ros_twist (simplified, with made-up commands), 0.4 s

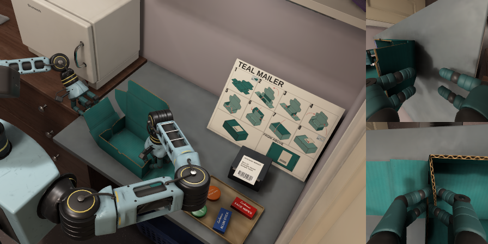R 471 -161 22, -7 1 -100, 4 100 0, 0, tips 18 4 125, 19 17 132, -19 7 126, -19 -7 127. L 492 157 56, -5 -66 -75, 5 74 -67, 39, tips 19 27 112, 19 -27 112, -19 -28 112, -19 28 112. Base. Camera -191 -603 1139, 59 32 -74, 55 -83 9

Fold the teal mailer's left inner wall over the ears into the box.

right_twist: {linear: {x: 0.000, y: 0.000, z: 0.000}, angular: {x: 0.00, y: 0.00, z: 0.00}}
right_gripper: {position: 0.000}
right_thumb: {thumb_x: 0.000, thumb_y: 0.000, thumb_z: 0.000}
right_index: {index_x: 0.000, index_y: 0.000, index_z: 0.000}
right_middle: {middle_x: 0.000, middle_y: 0.000, middle_z: 0.000}
right_ring: {ring_x: 0.000, ring_y: 0.000, ring_z: 0.000}
left_twist: {linear: {x: -0.012, y: -0.173, z: 0.043}, angular: {x: -0.25, y: 0.02, z: 0.00}}
left_gripper: {position: 0.039}
left_thumb: {thumb_x: 0.000, thumb_y: 0.000, thumb_z: 0.000}
left_index: {index_x: 0.000, index_y: 0.000, index_z: 0.000}
left_middle: {middle_x: 0.000, middle_y: 0.000, middle_z: 0.000}
left_ring: {ring_x: 0.000, ring_y: 0.000, ring_z: 0.000}
cmd_vel: {linear: {x: 0.000, y: 0.000}, angular: {z: 0.000}}
